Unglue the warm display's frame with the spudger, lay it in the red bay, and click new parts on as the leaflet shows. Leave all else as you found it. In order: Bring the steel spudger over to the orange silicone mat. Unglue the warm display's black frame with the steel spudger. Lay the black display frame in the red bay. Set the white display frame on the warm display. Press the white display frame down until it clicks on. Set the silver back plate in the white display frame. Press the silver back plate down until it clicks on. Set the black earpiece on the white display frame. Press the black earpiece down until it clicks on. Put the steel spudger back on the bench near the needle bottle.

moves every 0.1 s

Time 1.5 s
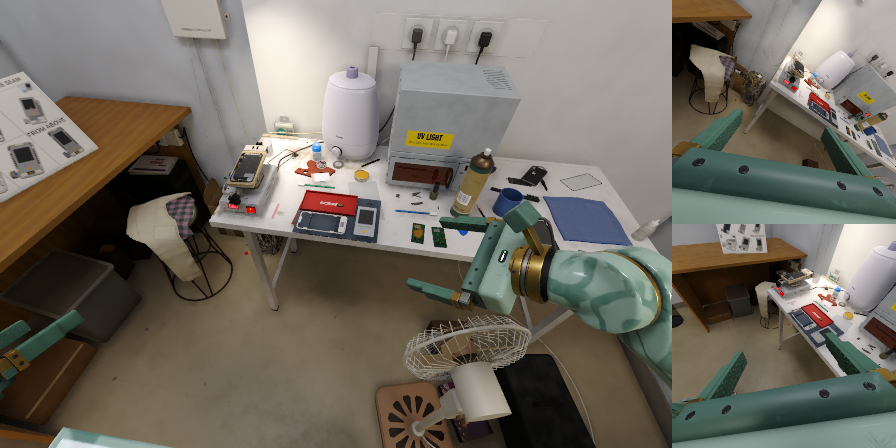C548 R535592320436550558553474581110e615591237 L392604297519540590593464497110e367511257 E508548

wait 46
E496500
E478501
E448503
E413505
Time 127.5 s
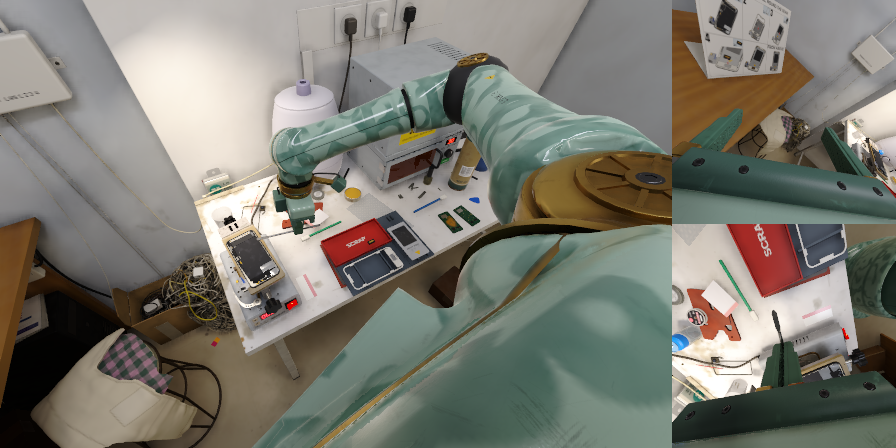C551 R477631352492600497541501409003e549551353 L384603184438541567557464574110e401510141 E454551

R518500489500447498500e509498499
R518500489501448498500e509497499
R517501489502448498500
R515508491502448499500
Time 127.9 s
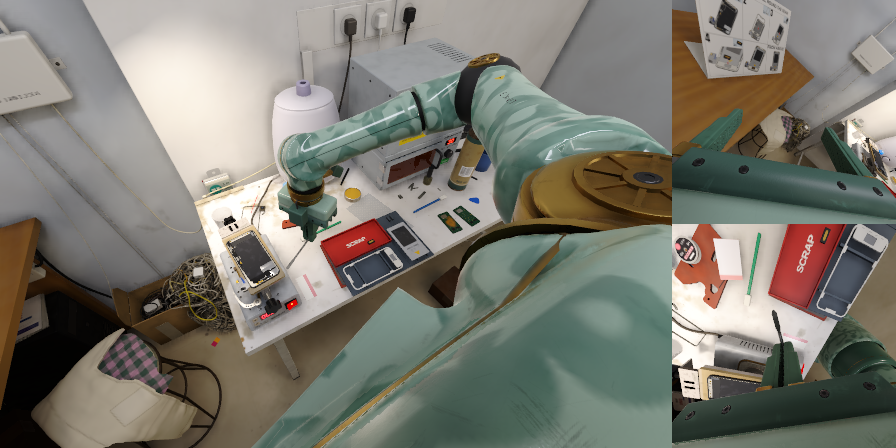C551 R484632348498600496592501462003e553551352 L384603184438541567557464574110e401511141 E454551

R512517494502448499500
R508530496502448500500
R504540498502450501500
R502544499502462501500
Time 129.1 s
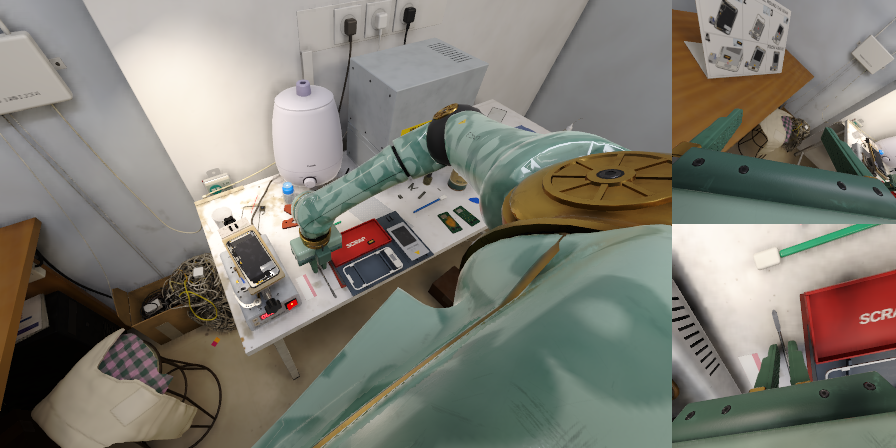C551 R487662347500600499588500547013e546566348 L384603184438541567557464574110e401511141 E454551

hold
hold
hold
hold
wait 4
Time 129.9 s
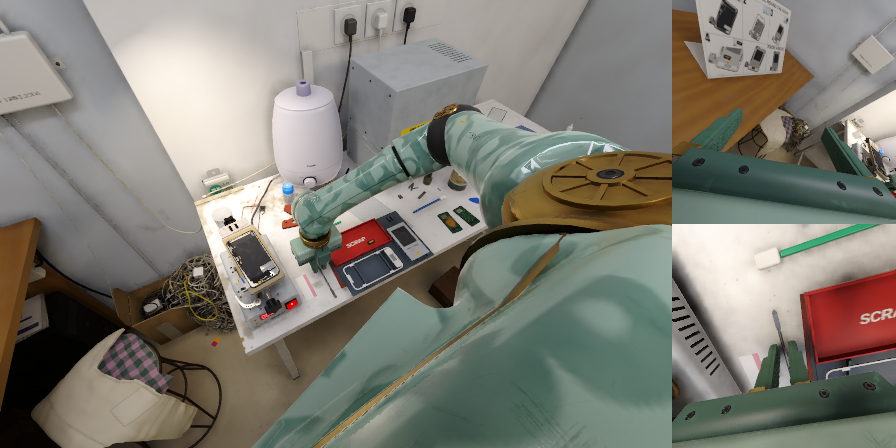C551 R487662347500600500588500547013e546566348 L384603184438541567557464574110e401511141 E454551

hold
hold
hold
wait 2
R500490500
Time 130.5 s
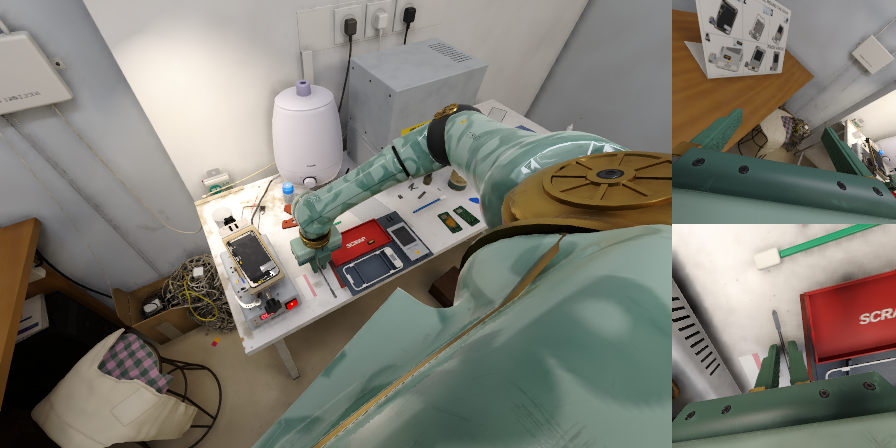C551 R487662347500600500588500547013e546566348 L384603184438541567557464574110e401511141 E454551

R499479499501501500500
R494468496503506500500
R489460491504511499500
R485455488506515498500
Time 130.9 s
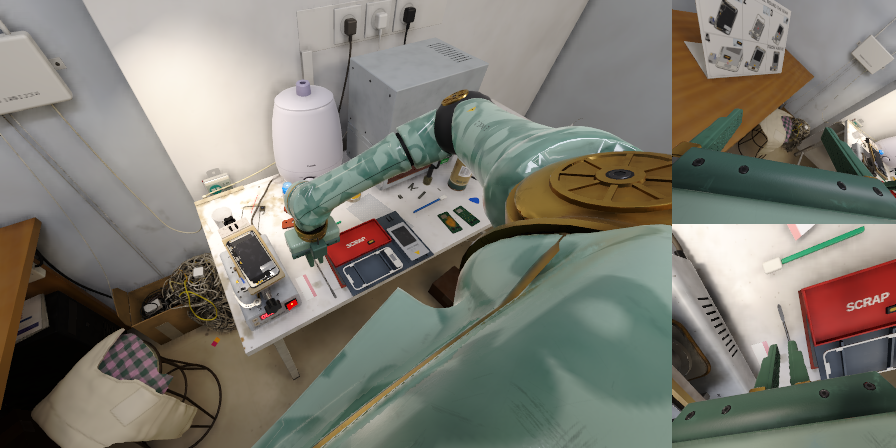C551 R485650345500600503592499540013e548561350 L384603184438540567557465574110e401511141 E454551

R483454487507517498500
R483458487508519498500
R484465487508521498500
R484474487509524497500e465484503
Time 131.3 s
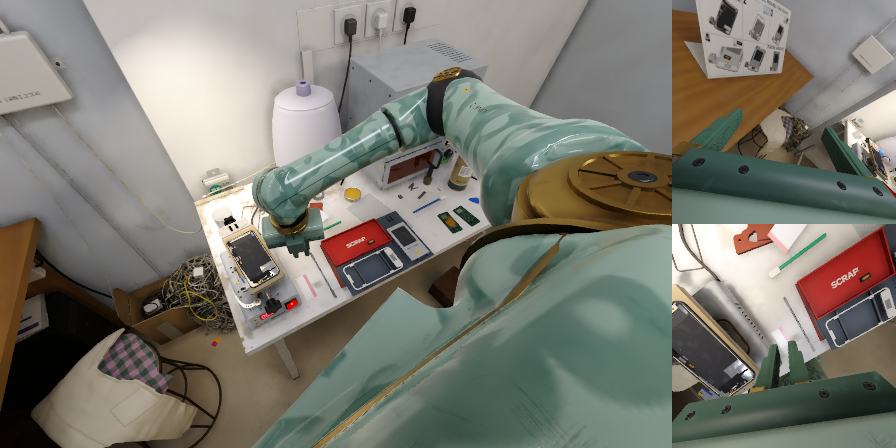C551 R478633339505599513599494513013e541554352 L384603184438540567557464574110e401511141 E454551

R484481487510526497500e458486500
R484489487511529497500
R485496486512530496500
R486499486513531496500
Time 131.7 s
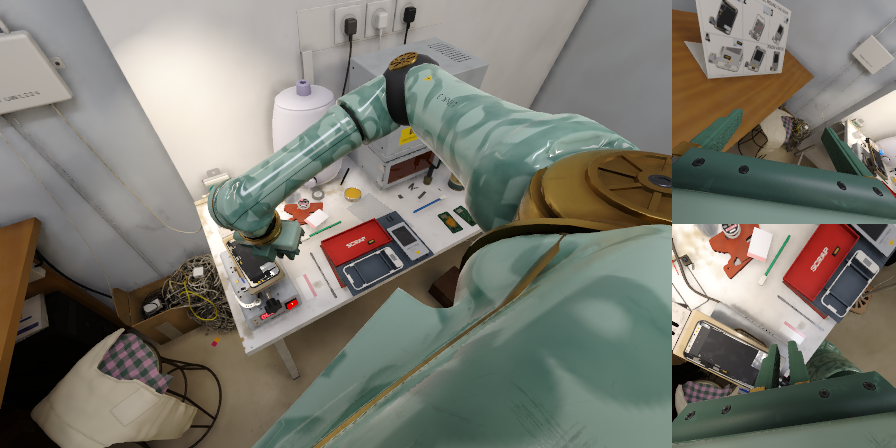C551 R472628334517596524596490472013e523550351 L384603184438541567557464574110e401510141 E454551

R485499486513531497500
R486500486513532497500
R487501486512531497500
R489501488511527498500
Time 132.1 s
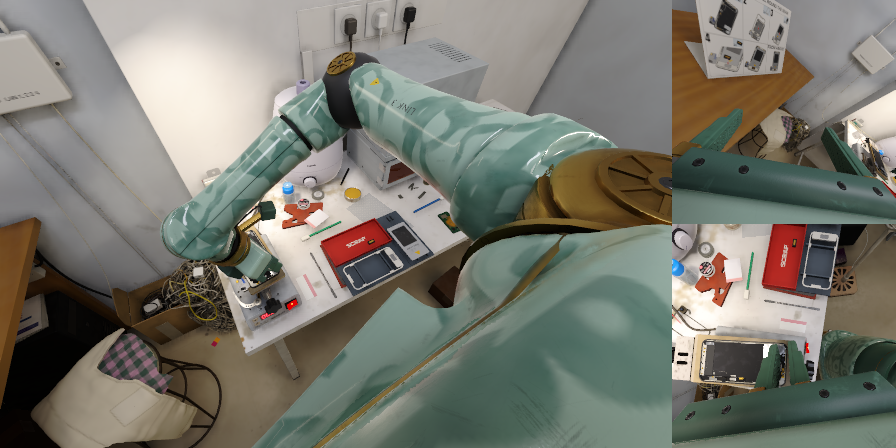C551 R466628328533590529573495432013e504547344 L384603184438541567557465574110e401510141 E454551

R491503490508521498500
R495508494505512499500
R498512497
R500509499
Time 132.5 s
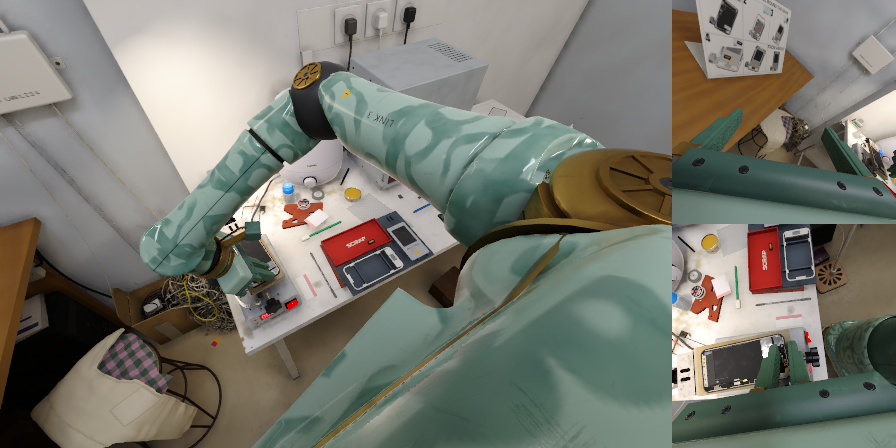C551 R463631325541586529558500418013e496548339 L384603184438541567557464574110e401510141 E454551

hold
hold
hold
hold
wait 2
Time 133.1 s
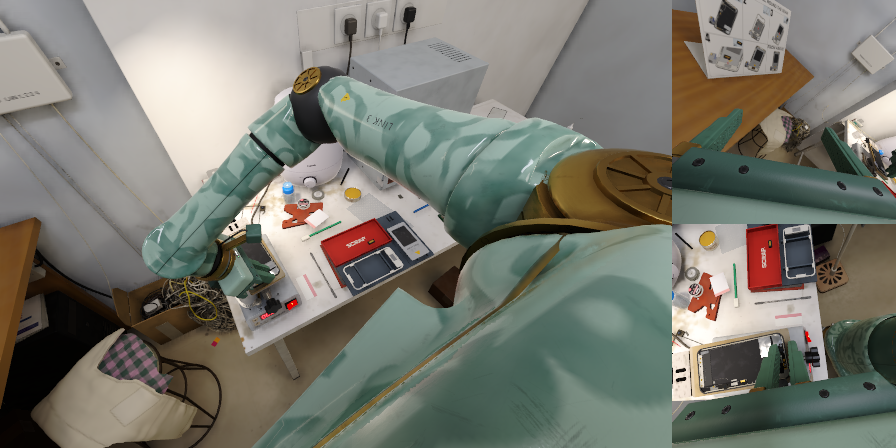C551 R463632325541587529558500418013e496549339 L384603184438541567557464574110e401510141 E454551

hold
hold
hold
hold
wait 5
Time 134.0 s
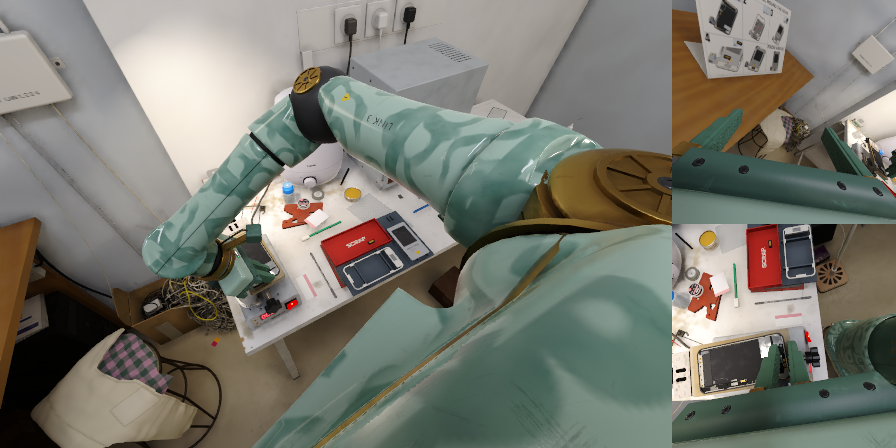C551 R463632325541587529558500418013e496549339 L384603184438541567557464574110e401510141 E454551

R501501500
R501503500500501500500
R500505500
R500505500
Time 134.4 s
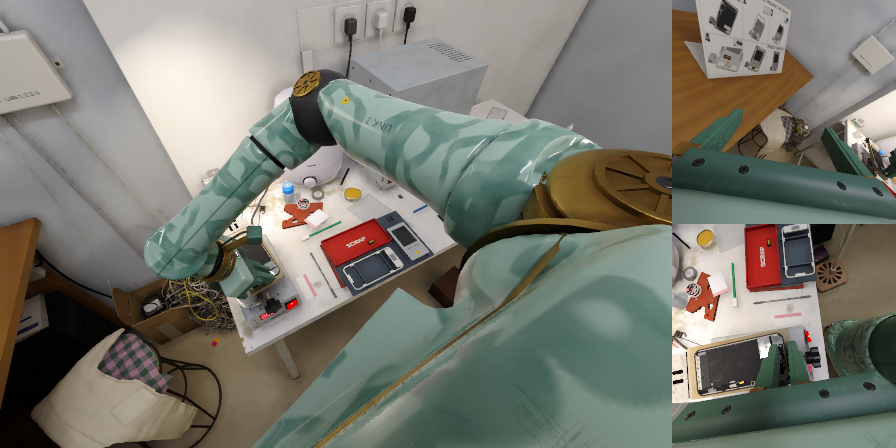C551 R463634325541587529557500418013e496549339 L384603184438541567557464574110e401510141 E454551

R500505500
R501504500
R501504500
R501503500
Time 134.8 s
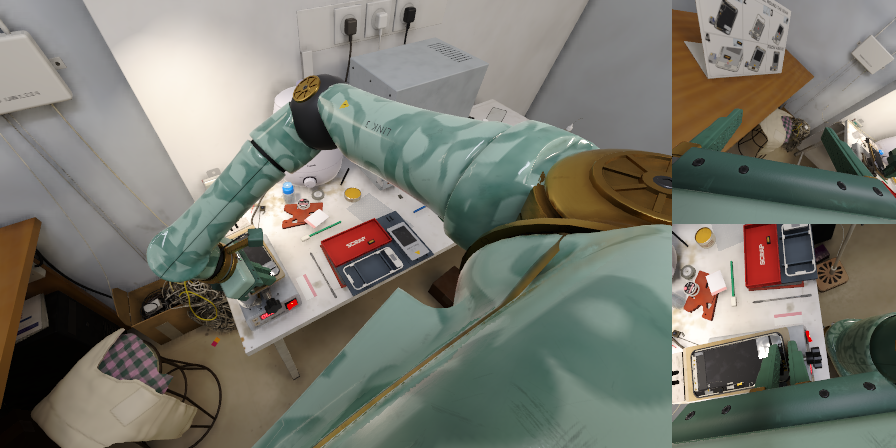C551 R463635325541587529557500418013e496551339 L384603184438541567557464574110e401510141 E454551

R500500500
hold
hold
hold
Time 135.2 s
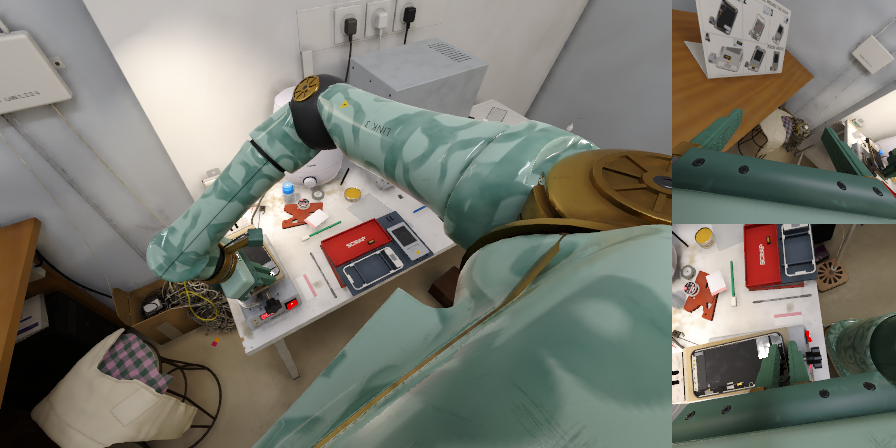C551 R463635325541586529557500418013e496551338 L384603184438540567557464574110e401510141 E454551

hold
hold
R501500500500500500487
hold
hold
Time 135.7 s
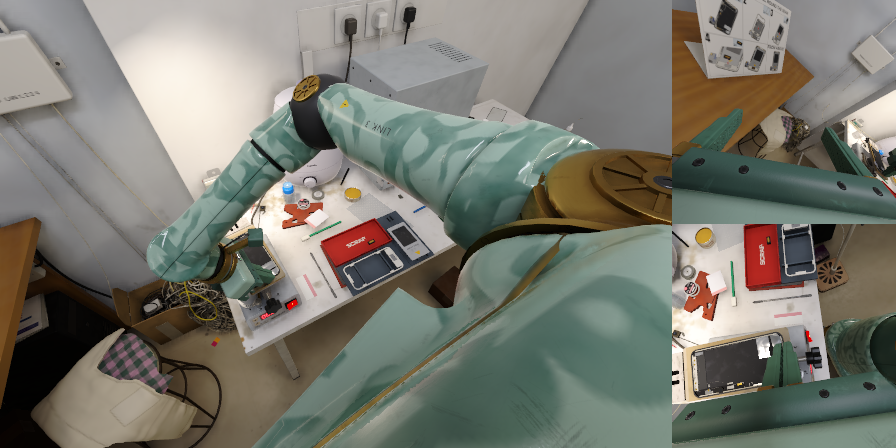C551 R463635325541586529557500418001e496551338 L384603184438541567557464574110e401510141 E454551

hold
hold
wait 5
R500499500
R500498500
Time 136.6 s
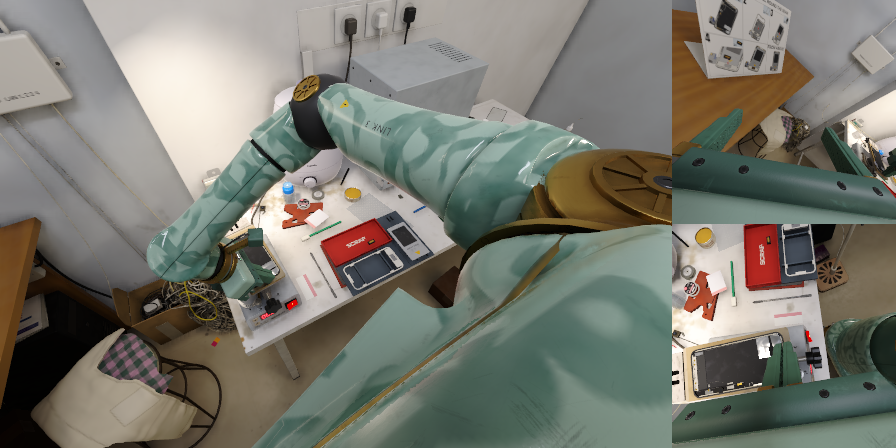C551 R463635325541586529557500418001e496551338 L384603184438541567557464574110e401510141 E454551

hold
R500497500
hold
hold
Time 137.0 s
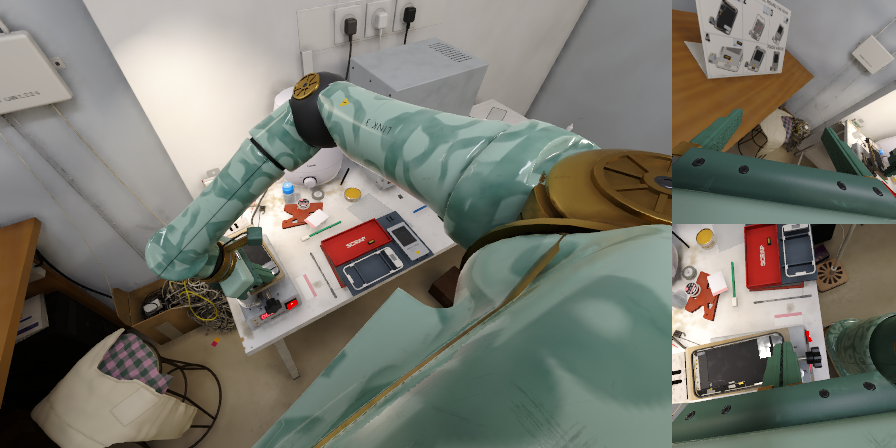C551 R463634325541587529557500418001e496550339 L384603184438540567557464574110e401510141 E454551

hold
hold
hold
hold
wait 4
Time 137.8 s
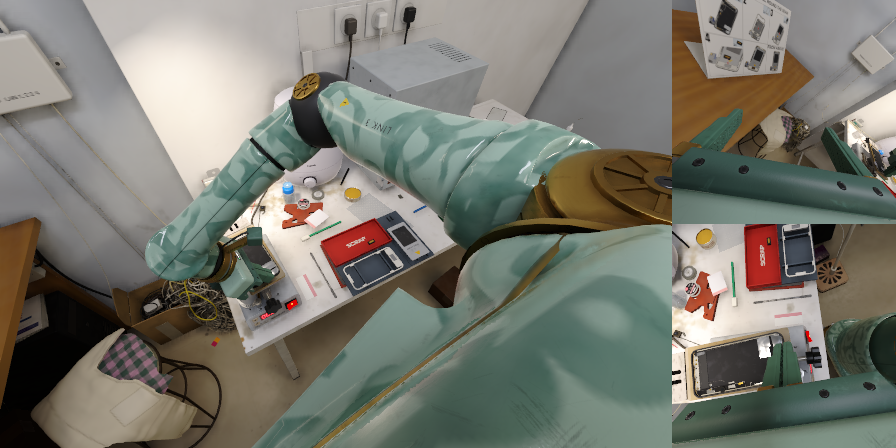C551 R463634325541586529557500418001e496550339 L384603184438541567557464574110e401510141 E454551

hold
hold
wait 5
R501498500
R501489500
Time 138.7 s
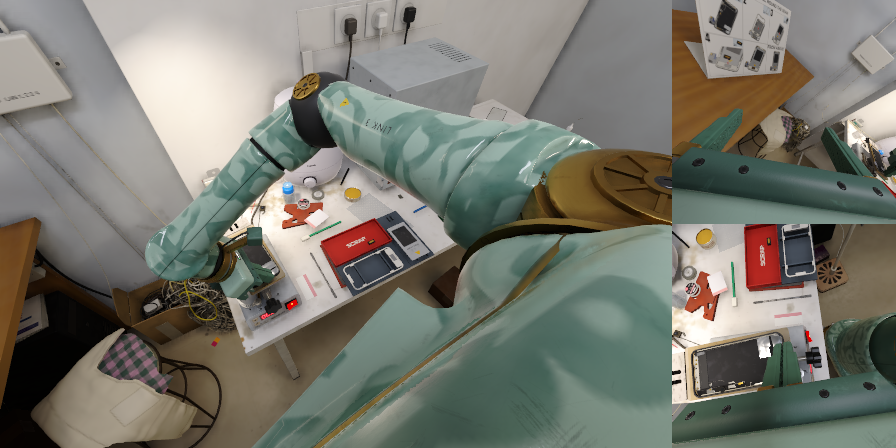C551 R463634325541586529557500418001e496550339 L384603184438541567557464574110e401510141 E454551

R502481502500498500500
R507479507500492500500
R515483513499485500500
R525490522499476500500
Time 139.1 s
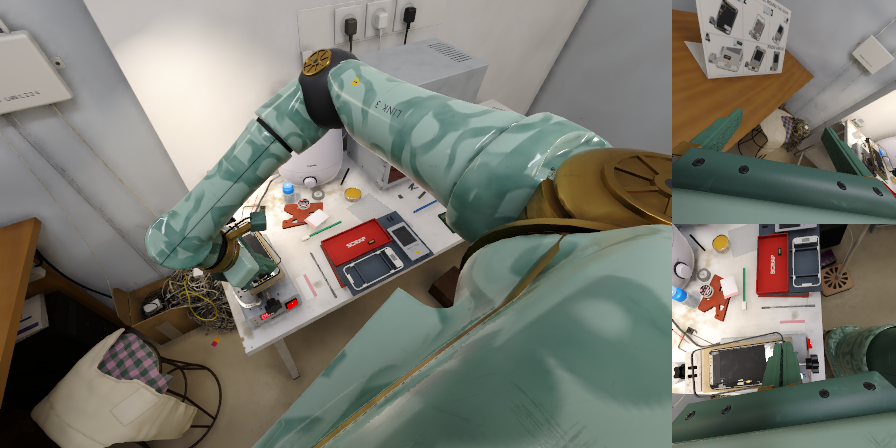C551 R467627328537587533566500425001e500544343 L384603184438540567557464574110e401510141 E454551

R532496529500469500500
R534500531500466500500
R534501530500466500500
R534503529500467500500
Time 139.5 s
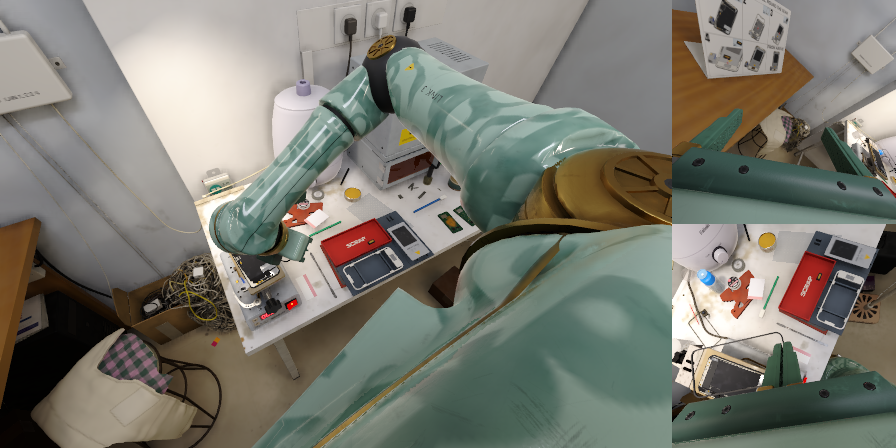C551 R480626340518587546593500463001e522545352 L384603184438540567557464574110e401510141 E454551

R535505528500469500500
R535508529500472500500
R536512529501475500500
R536515529501477500500
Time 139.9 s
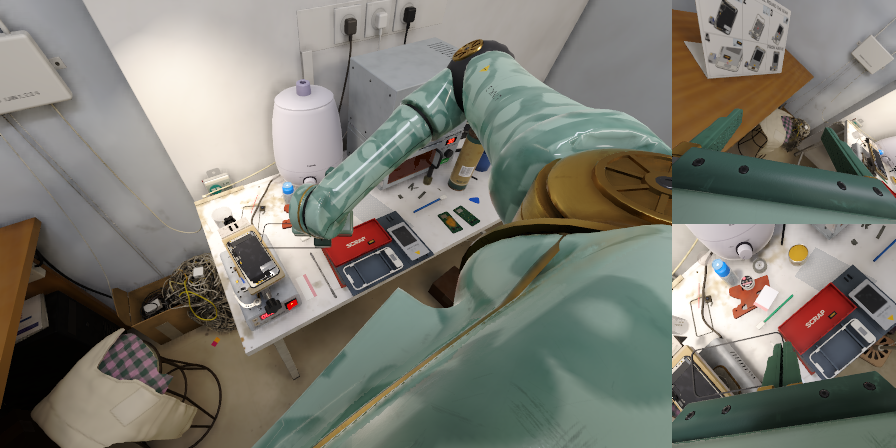C551 R494629352498587550600500503001e552547353 L384603184438540568557464574110e401510141 E454551

R536518528500479501500
R537521529500482501500e556500481
R538524529500484500500e546500481
R538526529500486500500e537500482
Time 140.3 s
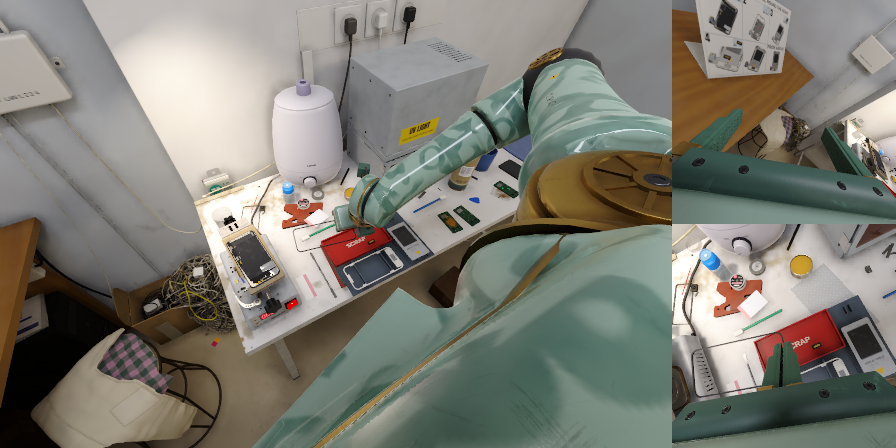C551 R510638364485587547595500530001e575546346 L384603184438540567557464574110e401510141 E454551

R537526528500487500500e529500484
R533523525500488500500e519499489
R527521520500490501500
R515519512500494501500
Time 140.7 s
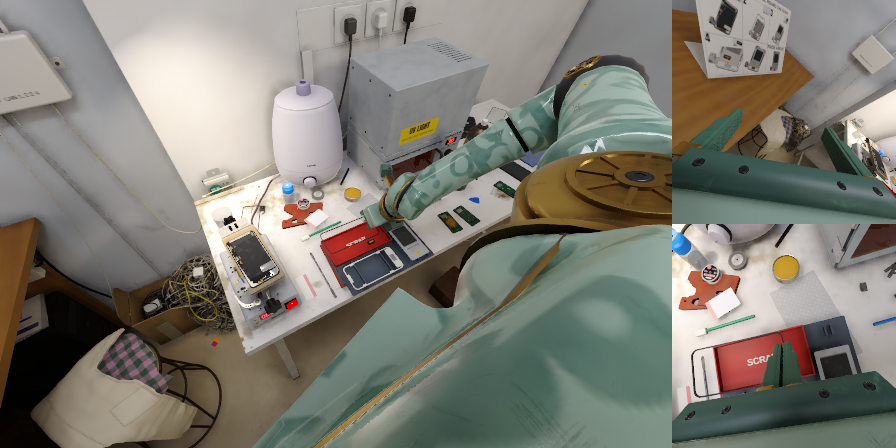C551 R523648375477587544589500546001e583546341 L384603184438541567557464574110e401510141 E454551

R507517505
R501510501
hold
hold
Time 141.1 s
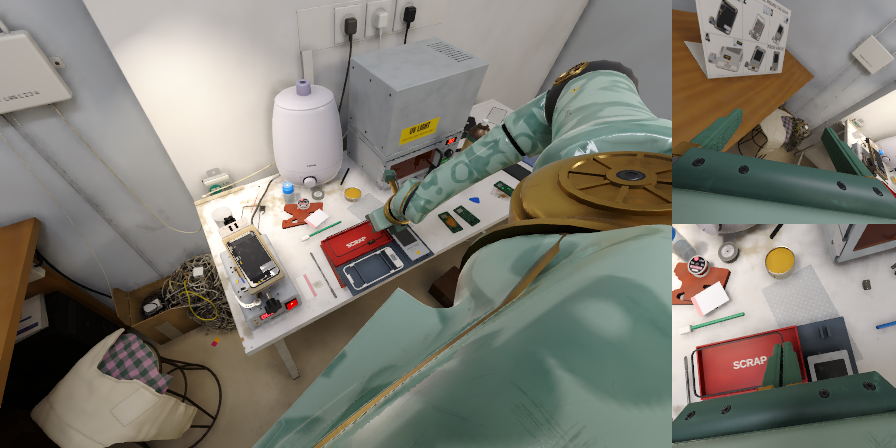C551 R525653376476587544588501548001e582548342 L384603184438541567557464574110e401510141 E454551

hold
hold
hold
hold
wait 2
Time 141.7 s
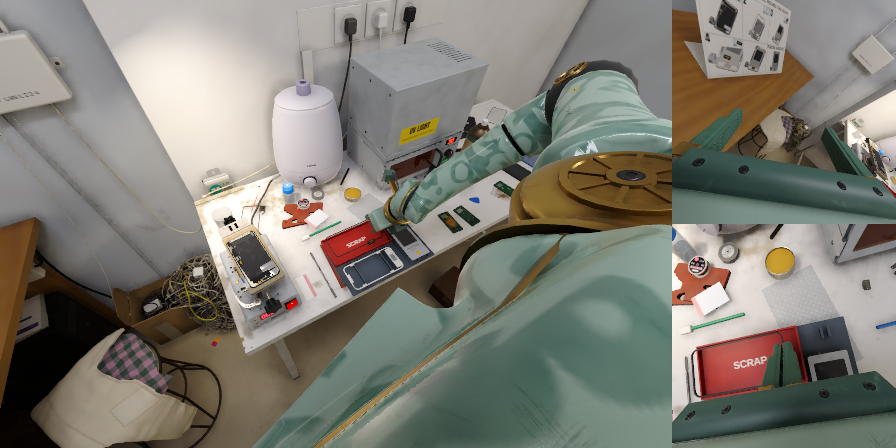C551 R525653376476587544588501548001e582548342 L384603184438541567557464574110e401510141 E454551

hold
hold
R501507499
R502514499500501501500
R502515499
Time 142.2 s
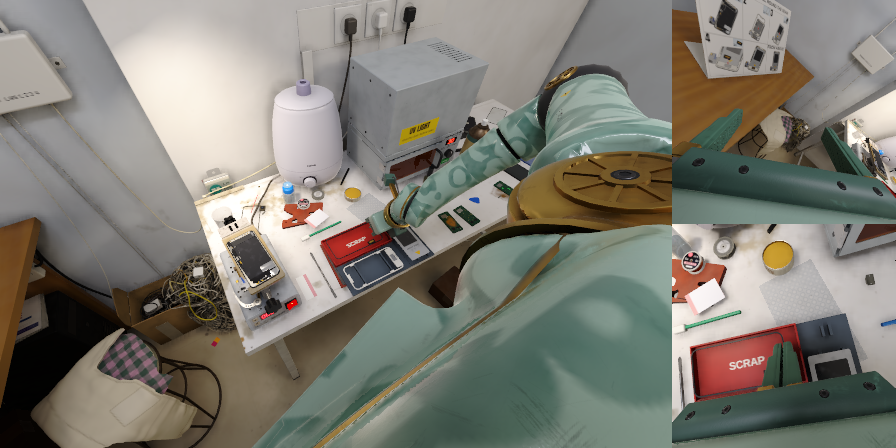C551 R525656376476586544588501547001e580549342 L384603184438541567557464574110e401510141 E454551

R501511500
R501506500
R500502499500500500511
hold
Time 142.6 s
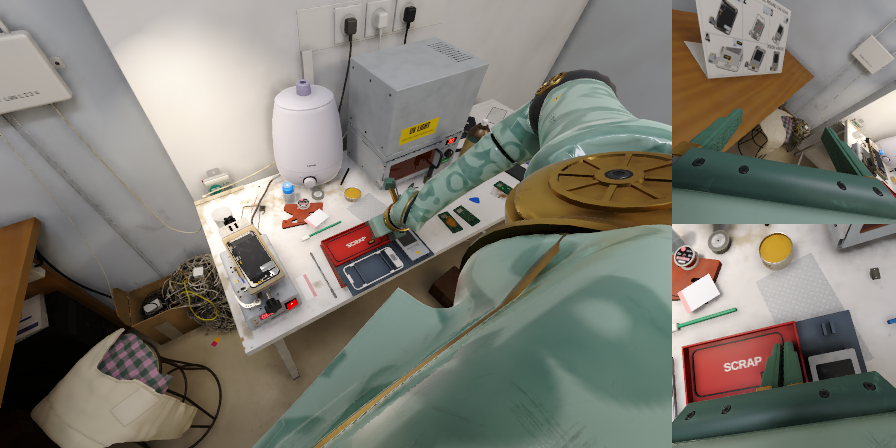C551 R525659376475586544588501547003e579551343 L384603184438541567557464574110e401510141 E454551

hold
hold
hold
hold
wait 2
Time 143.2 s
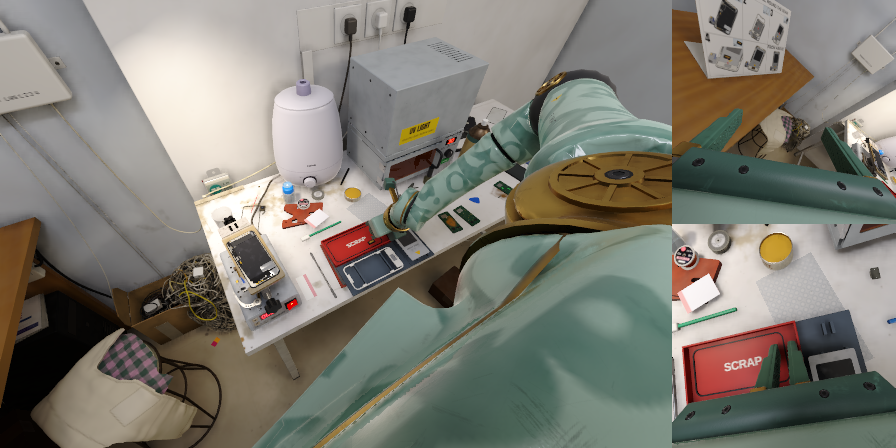C551 R525659376476586544588501547012e579551343 L384603184438541567557464574110e401510141 E454551

hold
hold
hold
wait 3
R500492500
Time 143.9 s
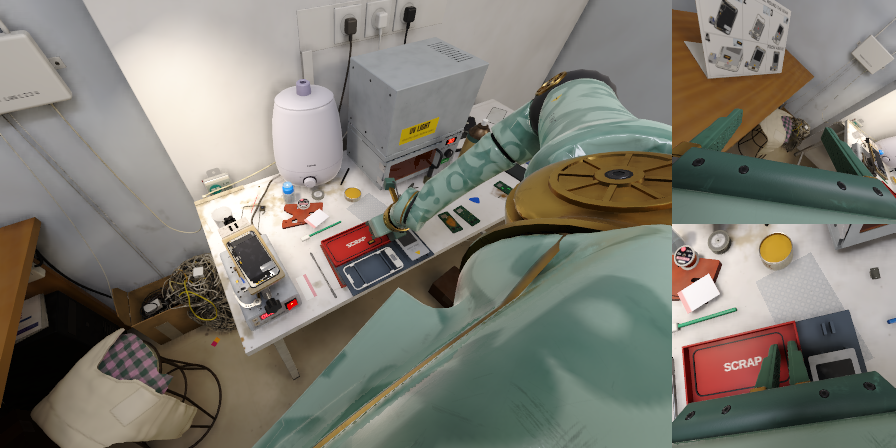C551 R525659376476586544588501547012e579551343 L384603184438541567557464574110e401510141 E454551

R501484498500500500506
R505482489
R510485477500499499510
R515488466
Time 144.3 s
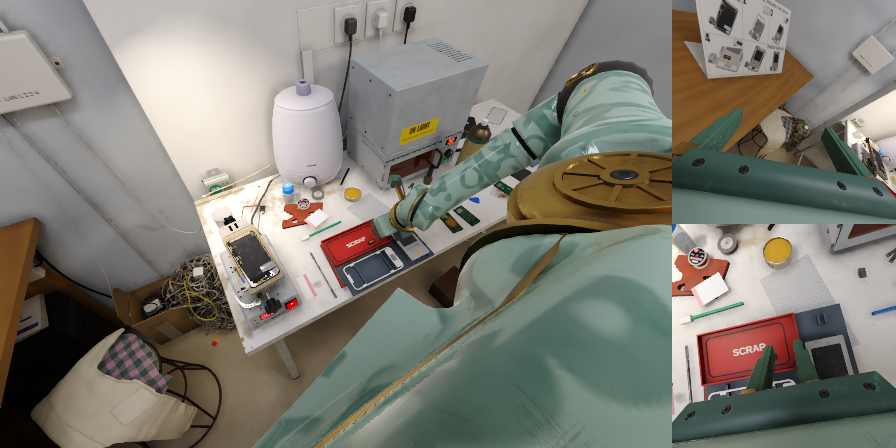C551 R528652369476587544588500547027e584547340 L384603184438540567557464574110e401510141 E454551

R517491461500499499506
R516495465
R512499473
R507505484
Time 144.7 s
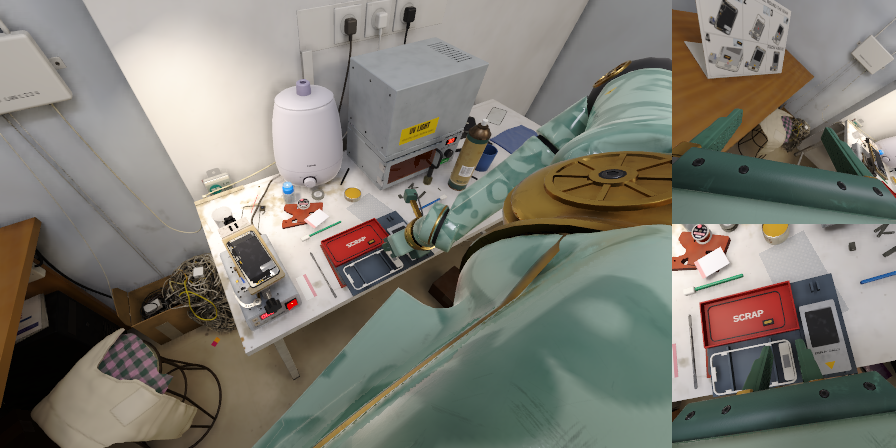C551 R534650356476587544588500548033e591545336 L384603184438540567557464574110e401510141 E454551

R503510493
R501508498
hold
R500500500
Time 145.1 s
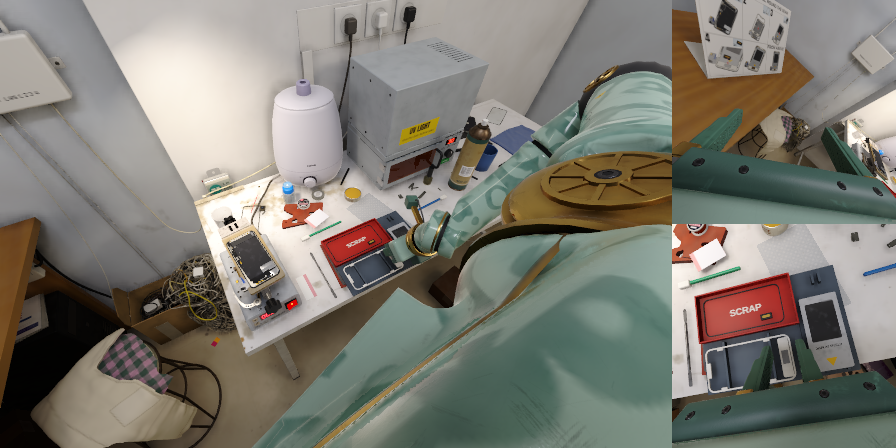C551 R534653355476587544588500548033e589546337 L384603184438541567557464574110e401510141 E454551

hold
hold
hold
hold
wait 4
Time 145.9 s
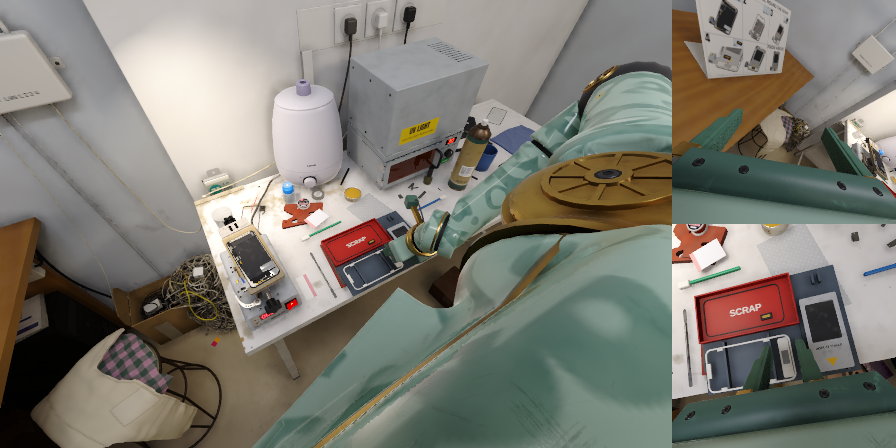C551 R534653355476587544588500548033e589546337 L384603184438541567557464574110e401510141 E454551

hold
hold
hold
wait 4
R500501500
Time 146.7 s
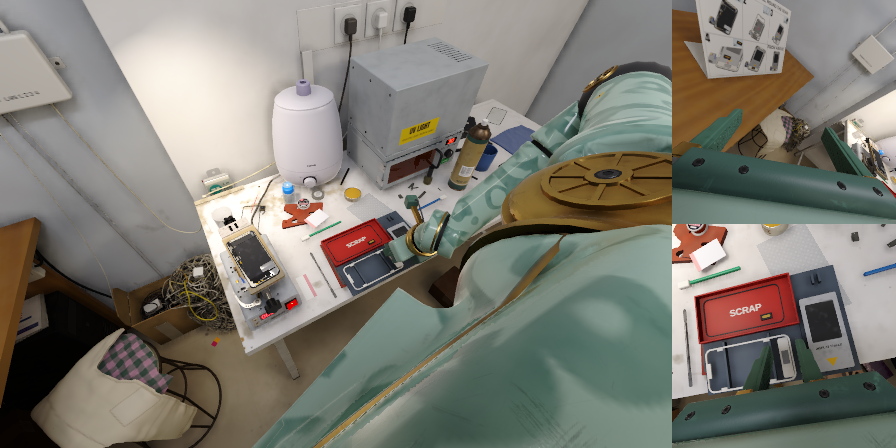C551 R534653355476587544588500548033e589546337 L384603184438541567557464574110e401510141 E454551

R501503499
R501505499
R501505499
R501505499
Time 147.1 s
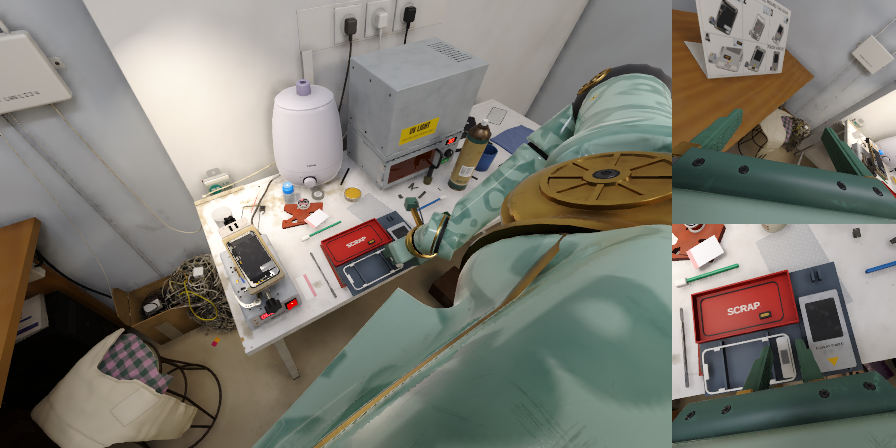C551 R535655355476587544588500548033e588547337 L384603184438541567557464574110e401510141 E454551

R501505499
R501505499
R500504499501501500500
R500504499
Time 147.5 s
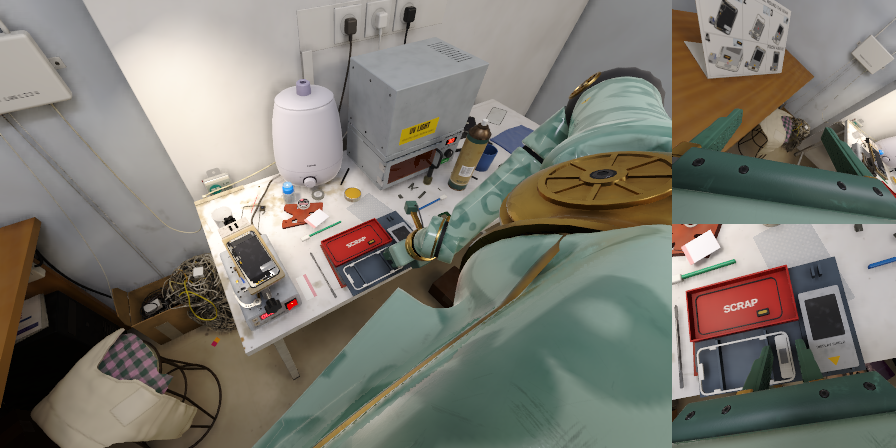C551 R535657355476587544588500548033e587549338 L384603184438541567557464574110e401510141 E454551

R500503500500500500500
R500502500
hold
hold
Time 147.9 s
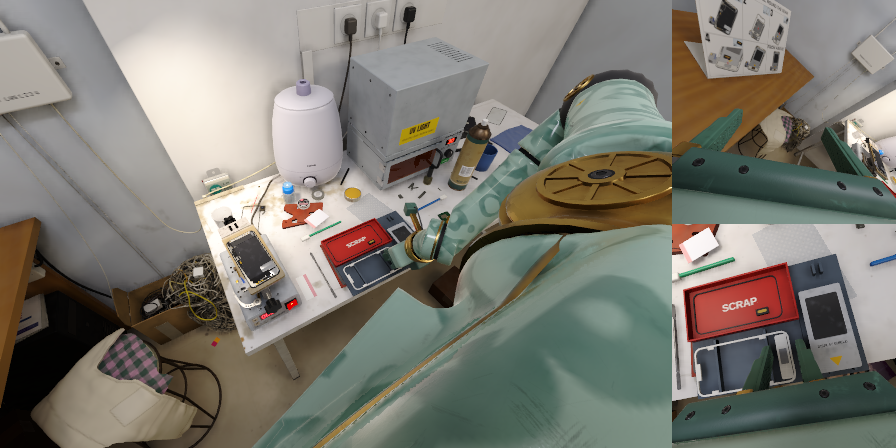C551 R535658354477587544588500547033e586549338 L384603184438541567557464574110e401510141 E454551

R501500500500500500467
hold
hold
hold
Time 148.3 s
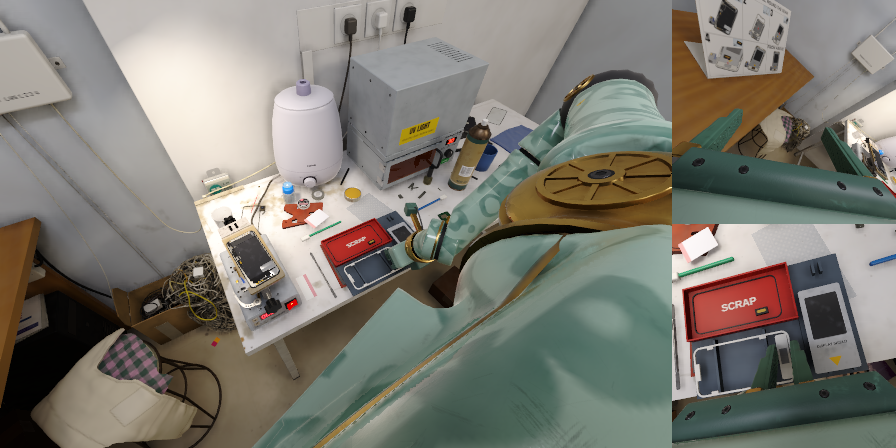C551 R535658354477587544588500547018e586549338 L384603184438541567557464574110e401510141 E454551

hold
hold
hold
hold
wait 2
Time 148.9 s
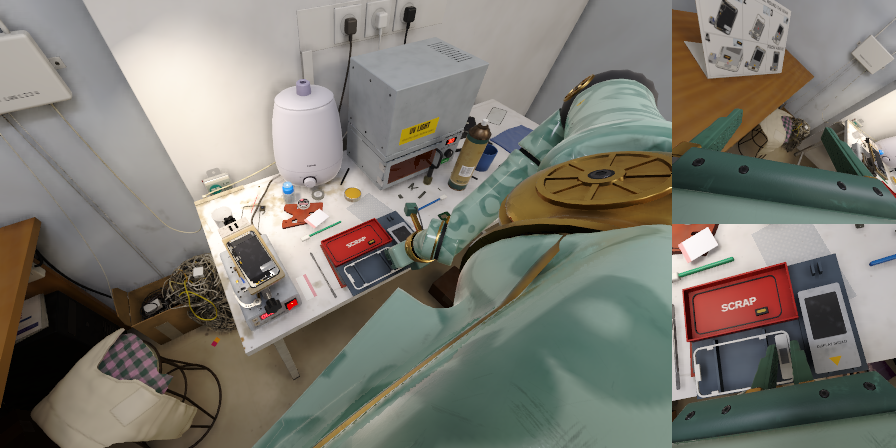C551 R535658354477587544588500547018e586549338 L384603184438541567557464574110e401510141 E454551

hold
hold
hold
hold
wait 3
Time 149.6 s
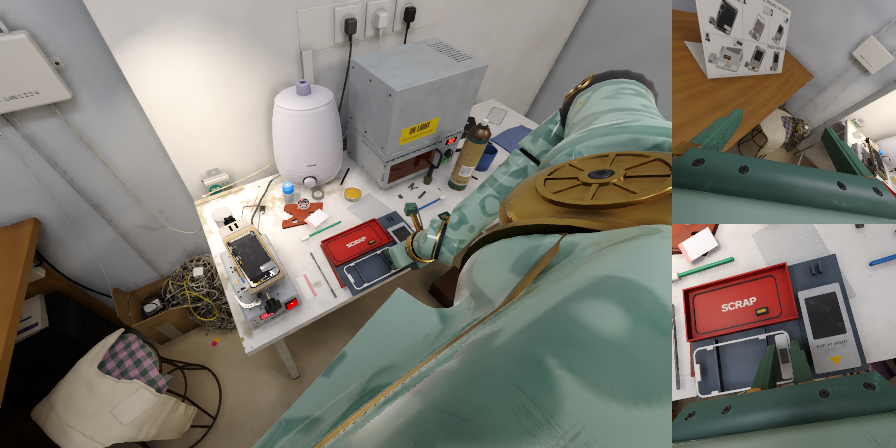C551 R535658354477587544588500547018e586549338 L384603184438541567557464574110e401510141 E454551

hold
hold
hold
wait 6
R499490500
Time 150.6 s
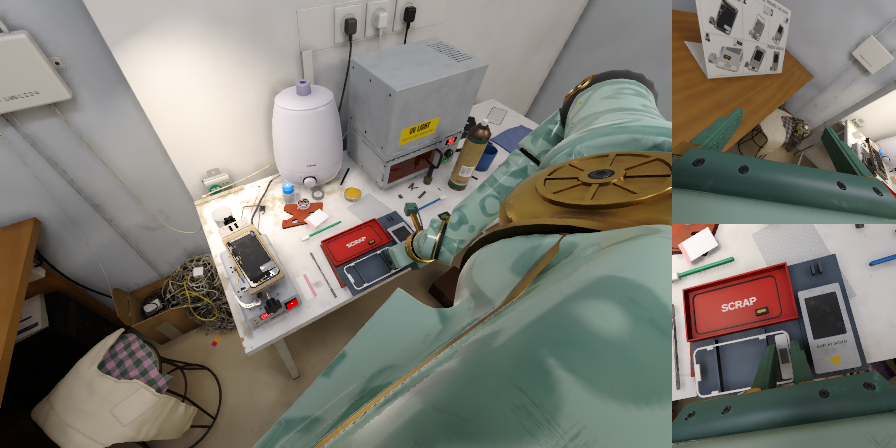C551 R535658354477587544588500547018e586549338 L384603184438541567557464574110e401510141 E454551

R497481499500501500500
R487475496500505500500
R475473492500508500500
R465471489500511500500
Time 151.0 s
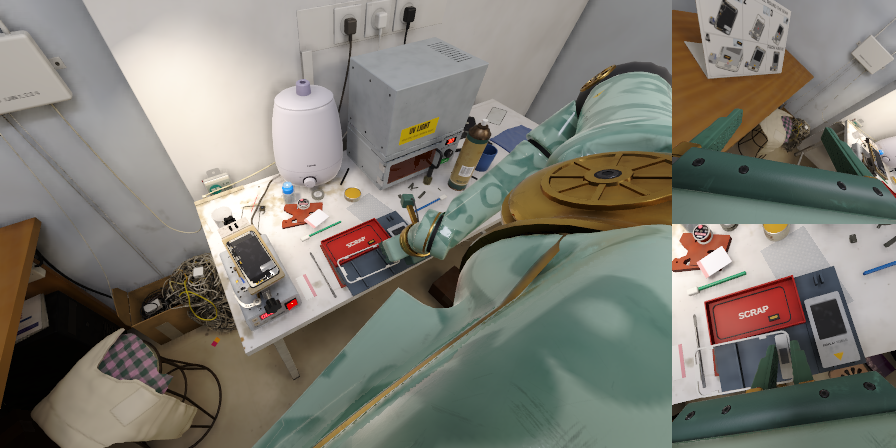C551 R531650353478587545590500543018e588547338 L384603184438540567557465574110e401510141 E454551

R461471488501513500500
R460472487500513500500
R459472487500514500500
R459474486500515500500
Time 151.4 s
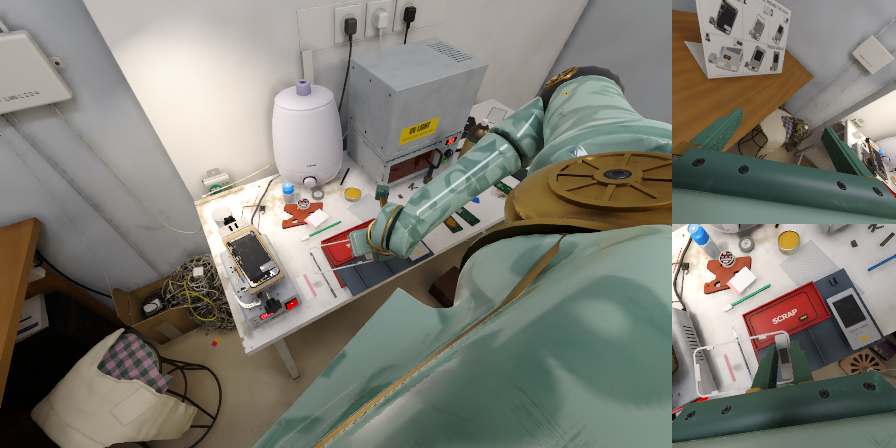C551 R513637347488587548597500524018e577551344 L384603184438540567557464574110e401510141 E454551

R459476486501517500500
R459480486501519500500e438512518
R459484487500521499500
R459487487500524499500
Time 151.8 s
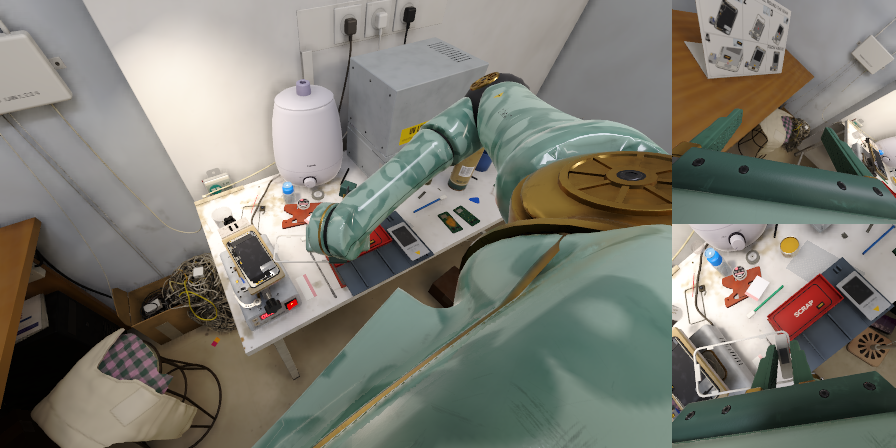C551 R497628341501587550600500498018e554556351 L384603184438541567557465574110e401510141 E454551

R460491485500527500500
R461495484500529500500
R461498484500531500500
R461500483500532500500
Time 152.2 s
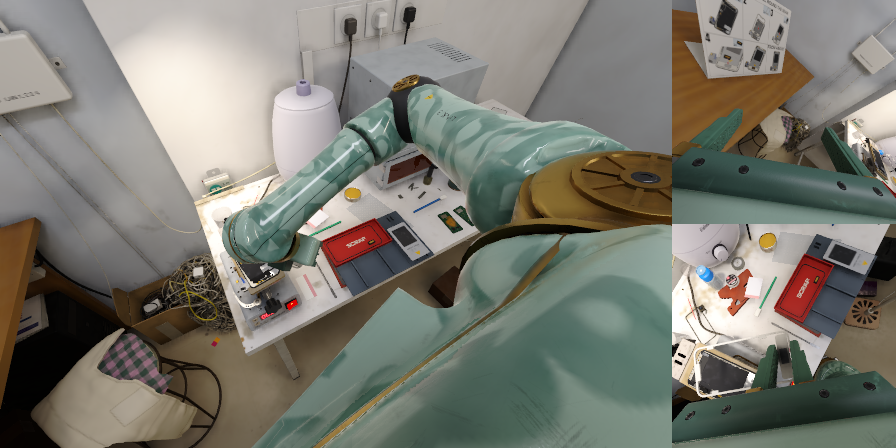C551 R480625335521587545591500458018e525556350 L384603184438541567557465574110e401510141 E454551

R461501483500532500500
R464501483500531500500
R468501485500527501500
R479505490499518501500
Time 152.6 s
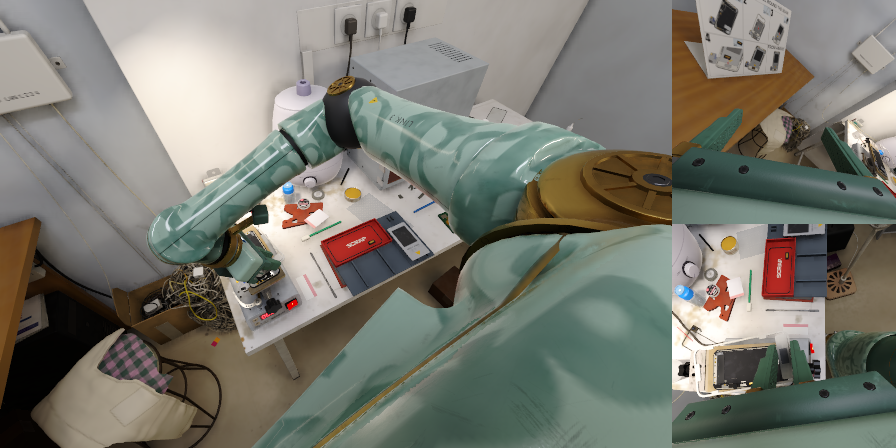C551 R465626328539586532564500423018e504554343 L384603184438541567557464574110e401510141 E454551

R490509496499509501500
R498507499
hold
R501500500
